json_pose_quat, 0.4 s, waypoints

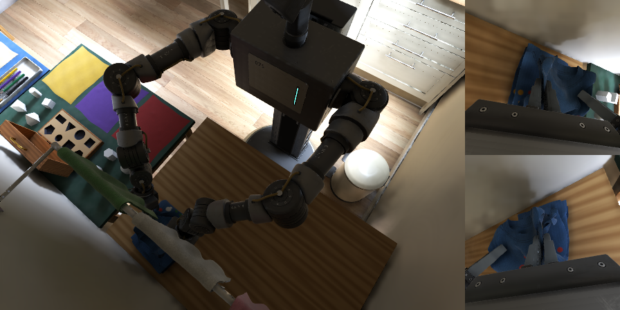R 726 -149 920, 54 27 -79, -5 -93 -36, 8. L 734 -26 921, 51 -33 -79, -5 -93 36, 7. Base. Camera 618 267 1949, -25 -28 -93, -60 79 -8
{"right": {"position": [0.726, -0.149, 0.920], "rotation": [0.167, -0.944, 0.076, -0.274], "gripper": 0.008}, "left": {"position": [0.734, -0.026, 0.921], "rotation": [0.182, 0.947, 0.025, 0.264], "gripper": 0.007}, "base": [0.000, 0.000, 0.000]}

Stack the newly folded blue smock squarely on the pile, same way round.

{"right": {"position": [0.756, -0.150, 0.901], "rotation": [0.167, -0.944, 0.080, -0.274], "gripper": 0.007}, "left": {"position": [0.764, -0.028, 0.903], "rotation": [0.182, 0.946, 0.026, 0.267]}}
